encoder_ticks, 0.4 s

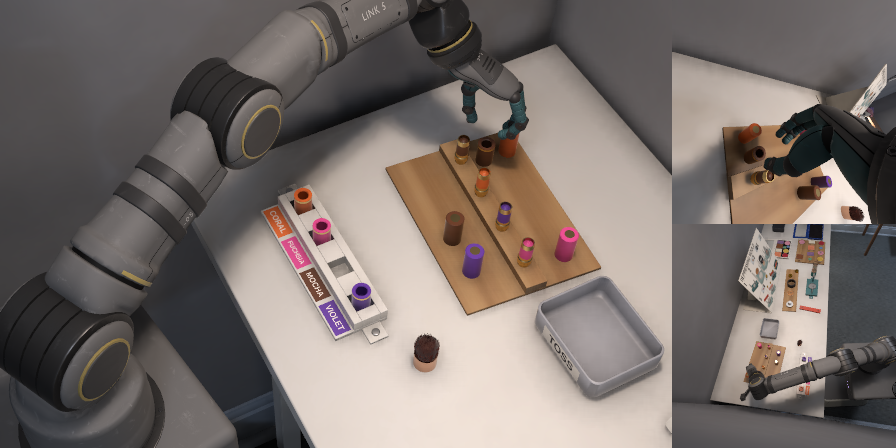R joints -17 62 -5 43 -34 71 89, 653 54 84, 0 0 -100, 43 -90 0, 31, tips 13 17 105, 20 61 105, 5 61 105. Torso joints 501. Base. Camera -61 -569 1107, 36 48 -80, 80 -60 1
1854,2748,1989,2539,1665,2857,3062,31,13,17,105,20,61,105,5,61,105,501,0,0,2048

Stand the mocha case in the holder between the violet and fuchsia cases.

1854,2765,1989,2519,1665,2856,3062,31,13,17,105,20,61,105,5,61,105,501,0,0,2048
